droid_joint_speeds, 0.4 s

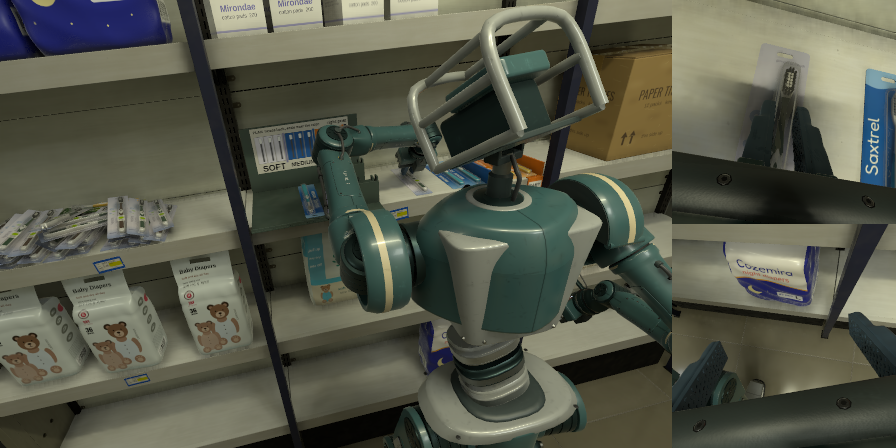R joints -55 17 28 123 63 -45 131, 223 -356 791, 60 23 -77, 35 -94 0, 110. L joints 116 3 -105 81 -105 73 83, 579 -53 1169, 68 1 -73, 1 -100 0, 17. Torso joints 450. Base. Camera -457 346 1595, 87 -12 -48, -19 -98 -9

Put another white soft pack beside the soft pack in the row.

[0.00, 0.00, 0.00, 0.00, 0.00, 0.00, 0.00, 0.00, 0.00, 0.00, 0.00, 0.00, 0.00, 0.00, 0.00, 0.71, 0.000, 0.000, 0.000, 0.000]
